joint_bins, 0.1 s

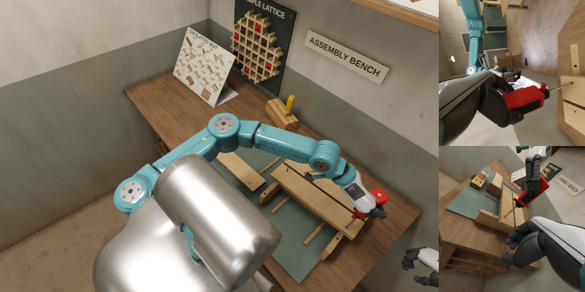R joints 78 76 -60 91 113 -75 -47, 471 -394 203, 0 0 -100, 51 86 1, 17, tips 15 31 124, 24 63 125, 6 63 125. L joints 105 -1 -88 74 97 -35 -64, 527 -214 291, 67 -38 -64, 51 86 2, 36, tips 13 -21 124, 23 -72 126, 6 -71 125. Torso joints 314. Base. Camera -25 -134 959, 47 44 -77, 69 -73 0

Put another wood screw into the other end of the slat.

128 128 128 128 128 128 128 46 128 128 128 128 128 128 128 128 128 128 128 128 128 128 128 128 54 128 128 128 128 128 128 128 128 128 128 128 128 128
